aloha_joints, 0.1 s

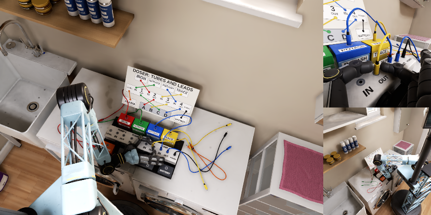R joints -54 88 -5 118 76 -88 115, 545 133 80, 91 -41 -5, -41 -91 4, 12, tips 0 -19 157, 30 105 172, 0 16 159, -30 110 169. Torso joints 764. Base. Camera 169 -161 1401, 39 28 -88, 64 -76 5
[-0.945, 1.542, -0.094, 2.056, 1.323, -1.532, 2.000, 0.08, 0.000, -0.019, 0.157, 0.030, 0.105, 0.172, 0.000, 0.016, 0.159, -0.030, 0.110, 0.169, 0.764, 0.000, 0.000, 0.000]

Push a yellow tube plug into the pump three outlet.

[-0.944, 1.543, -0.094, 2.054, 1.324, -1.533, 1.999, 0.14, 0.000, -0.024, 0.157, 0.030, 0.116, 0.164, 0.000, 0.021, 0.159, -0.030, 0.121, 0.160, 0.764, 0.000, 0.000, 0.000]
